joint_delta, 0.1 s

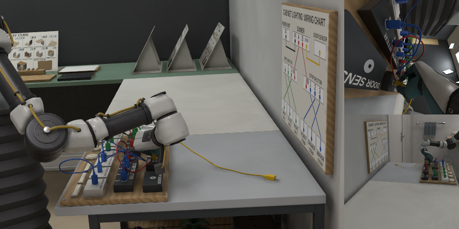R joints 11 36 88 100 -91 -142, 437 -248 881, 57 56 -61, -65 76 8, 0, tips 14 36 124, 16 58 125, 6 44 64, -10 42 57, -22 41 51. Torso joints 399. Base. Camera -196 -1493 1363, 47 84 -25, 86 -50 -6

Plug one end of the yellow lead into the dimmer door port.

R506491481488495489500t505529486i506471485m500501499r499501499l501500500 B500500500
